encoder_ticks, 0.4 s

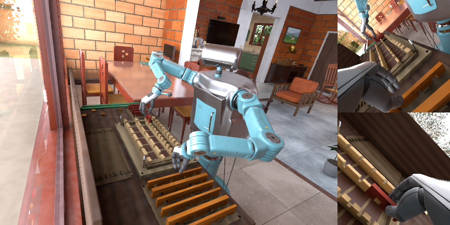R joints 124 41 -113 130 58 -73 95, 490 -140 104, 0 -1 -100, 100 2 0, 5, tips 15 37 124, 24 58 125, 6 57 125. L joints 77 61 -62 85 112 -81 -71, 514 315 56, 0 0 -100, 0 100 0, 16, tips 15 -31 124, 24 -62 125, 7 -63 125. Torso joints 202. Base. Camera 907 827 586, -47 -79 -40, -88 46 13
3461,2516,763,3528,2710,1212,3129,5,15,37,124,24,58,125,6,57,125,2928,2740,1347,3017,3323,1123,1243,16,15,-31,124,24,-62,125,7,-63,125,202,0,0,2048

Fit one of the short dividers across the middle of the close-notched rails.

3459,2496,763,3488,2752,1425,2832,0,16,48,120,23,52,123,6,51,122,2927,2740,1346,3017,3323,1124,1243,16,15,-31,124,23,-63,125,7,-63,125,203,0,0,2048
